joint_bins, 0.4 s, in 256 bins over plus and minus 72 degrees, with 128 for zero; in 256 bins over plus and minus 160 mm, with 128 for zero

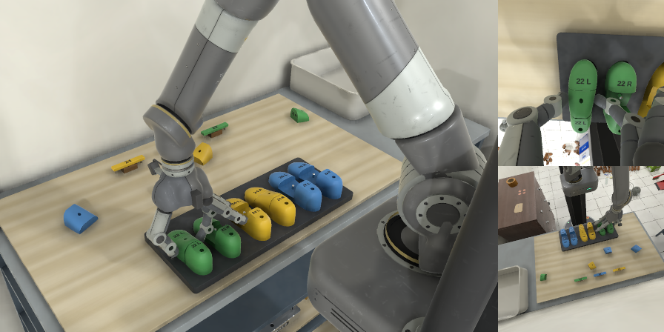R joints -31 31 -7 121 1 39 96, 447 194 64, -9 1 -100, -1 -100 -1, 44, tips 0 -34 175, 30 127 155, 0 33 177, -30 123 158. Torso joints 768. Base. Camera -168 576 781, 60 -54 -59, -64 -76 3

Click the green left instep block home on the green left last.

128 126 128 128 127 129 128 78 128 127 128 128 128 128 128 129 128 128 128 128 128 128 128 128
